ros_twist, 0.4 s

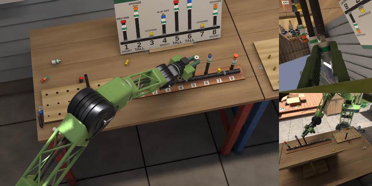R 1215 -407 184, 85 -39 -36, 42 91 0, 19. Base. Camera 136 -607 1736, 45 21 -87, 40 -92 -1

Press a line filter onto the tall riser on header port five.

twist: {linear: {x: -0.004, y: 0.002, z: -0.011}, angular: {x: 0.00, y: 0.00, z: 0.00}}
gripper: {position: 0.000}
cmd_vel: {linear: {x: 0.000, y: 0.000}, angular: {z: 0.000}}
